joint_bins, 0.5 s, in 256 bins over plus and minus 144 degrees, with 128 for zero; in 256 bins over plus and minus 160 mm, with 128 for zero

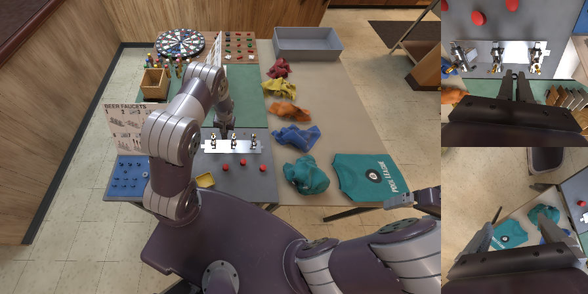R joints 43 24 -4 118 0 41 -43, 323 -433 360, 0 0 -100, 0 100 0, 94. L joints 5 28 50 75 -5 18 14, 481 228 171, 14 4 -99, -24 97 1, 13. Torso joints 915. Base. Head 25 60. Camera 3 27 918, 45 21 -87, 42 -91 0

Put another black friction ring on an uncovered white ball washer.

128 128 128 128 128 128 128 255 127 129 128 127 128 128 129 24 128 128 128 128 128 128
